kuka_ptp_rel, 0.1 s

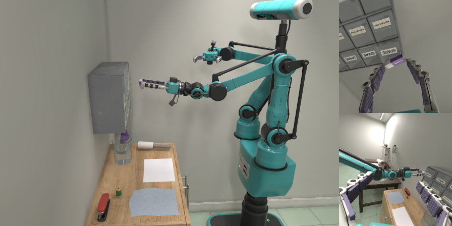R joints 38 -26 84 86 105 90, 343 -108 1401, 38 92 -7, 92 -38 -2, 116. L joints -7 0 114 14 -9 -16, 682 111 1330, 99 -8 15, 7 100 4, 64. Torso joints 123. Camera 652 1391 1620, -7 -94 -33, -100 7 0

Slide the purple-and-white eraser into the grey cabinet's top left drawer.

L: PTP_REL {A1 -0.69, A2 1.63, A3 -0.69, A4 0.50, A5 -3.49, A6 -0.61}
L: GRIP(56.6)
